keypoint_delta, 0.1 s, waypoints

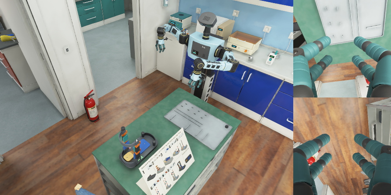R 142 1021 1901, 0 100 0, 52 0 -85, 37, tips 19 -27 132, 19 27 131, -19 27 131, -19 -27 131. L 392 1005 1247, 0 100 -1, -82 -1 -57, 35, tips 19 26 131, 19 -26 131, -19 -25 131, -19 26 131. Base. Camera 1314, 0 67 74, 100 1 0

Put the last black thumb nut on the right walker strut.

R501500500496500503501500495i500501501m500500500r500500500 L565554452488501520514500483t500500500i500500500m500500500r500500500 B500500500
